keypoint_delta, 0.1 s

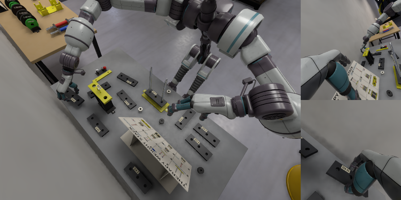R -513 823 498, -2 100 -1, -60 -2 -80, 50, tips 21 21 153, 30 91 155, 6 91 155. L 163 497 226, -30 95 4, 95 30 -11, 119, tips 21 14 152, 30 -130 154, 6 -130 154. Base. Camera 881, 3 87 50, 100 -3 0

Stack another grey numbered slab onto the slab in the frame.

R501494501492501488509501511t503537491i500475494m500487497 L502500500499500501499499501 B500500500
